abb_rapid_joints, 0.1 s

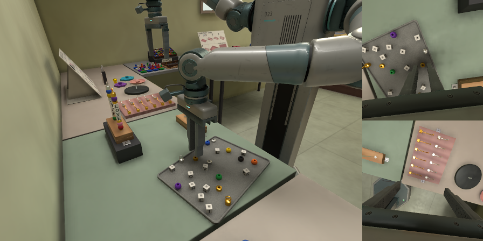R joints -19 125 14 121 116 -67 36, 459 -422 254, 0 0 -100, 0 -100 0, 128. L joints 80 20 -89 84 -100 87 -124, 656 64 46, 0 0 -100, -14 -99 0, 26. Torso joints 689. Base. Camera 970 408 400, -53 -70 -47, -78 62 -4
T_ROB_R: MoveAbsJ [-19.0,125.5,14.1,121.4,115.8,-66.6,36.5], vmax, fine, tool0;
T_ROB_R: g_MoveTo 128.0;
T_ROB_L: MoveAbsJ [79.6,20.0,-88.5,84.1,-99.7,86.6,-123.9], vmax, fine, tool0;
T_ROB_L: g_MoveTo 26.2;
Set_torso [689.3];
Set_base [0.0,0.0,0.0];

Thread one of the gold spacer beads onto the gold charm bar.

T_ROB_L: MoveAbsJ [78.4,19.7,-89.1,83.3,-100.7,85.5,-124.3], vmax, fine, tool0;
Set_base [0.0,-0.1,0.0];
